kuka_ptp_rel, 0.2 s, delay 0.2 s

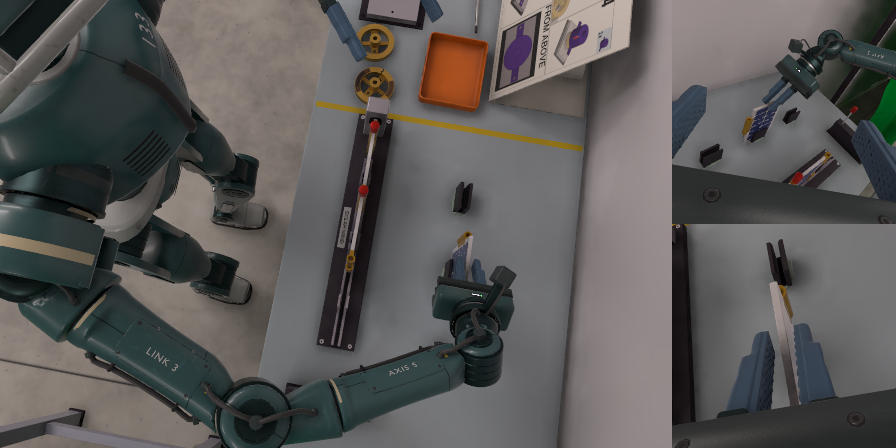R joints 78 28 -90 55 -52 63 -77, 600 -92 150, 1 69 -72, 100 0 1, 17. L joints 29 51 -2 139 -103 63 16, 416 148 409, 63 -72 -29, -72 -68 11, 110. Torso joints 489. Base. Camera 410 -262 1070, -4 21 -98, 98 18 0

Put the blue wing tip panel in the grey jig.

R: PTP_REL {A1 -0.09, A2 -0.18, A3 -0.02, A4 -0.15, A5 -0.02, A6 -0.09, A7 -0.03}
R: GRIP(16.9)
